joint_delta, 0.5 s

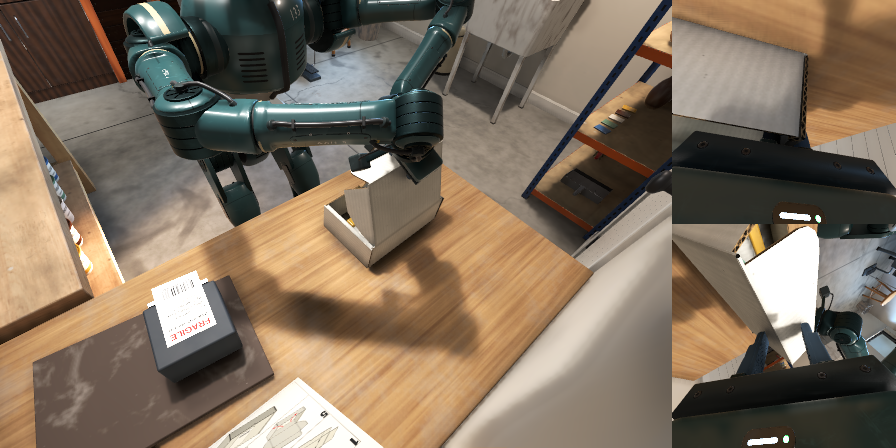R joints 98 15 -88 60 130 -88 -35, 510 9 208, -31 51 -80, -92 3 38, 47. L joints 106 33 -127 118 -130 59 -80, 487 129 28, 55 -2 -83, 4 100 0, 9. Torso joints 375. Base. Camera 761 -424 610, -43 45 -78, 67 74 5

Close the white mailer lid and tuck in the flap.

R484509495523473530493499 L496500498499493499504491 B500500500
